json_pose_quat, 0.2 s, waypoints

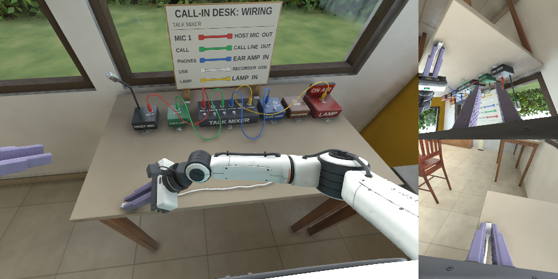R 355 204 17, -5 82 -57, 100 6 1, 12. L 418 357 195, 61 -55 -57, 67 74 0, 32. Base. Head -6 50. Camera 146 -9 526, 64 -7 -77, -10 -99 0
{"right": {"position": [0.355, 0.204, 0.017], "rotation": [0.334, -0.606, -0.647, -0.318], "gripper": 0.012}, "left": {"position": [0.418, 0.357, 0.195], "rotation": [0.432, 0.318, 0.828, -0.165], "gripper": 0.032}, "base": [0.000, 0.000, 0.000], "head": [-0.104, 0.873]}

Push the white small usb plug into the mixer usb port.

{"right": {"position": [0.355, 0.205, 0.014], "rotation": [0.333, -0.608, -0.649, -0.314], "gripper": 0.000}, "left": {"position": [0.418, 0.358, 0.194]}}
